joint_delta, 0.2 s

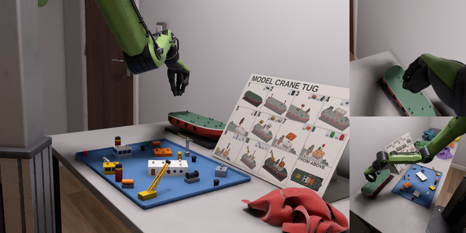R joints 22 20 80 -70 28, 600 -359 168, 0 -3 -100, 86 -51 1, 4, tips 16 37 124, 24 57 125, 7 57 125, -10 43 56. Torso joints 870. Base. Camera -856 -464 397, 97 7 -22, 8 -100 2

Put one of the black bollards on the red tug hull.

R492504515494504496t500508498i499496499m499496498r500500500 B534501524
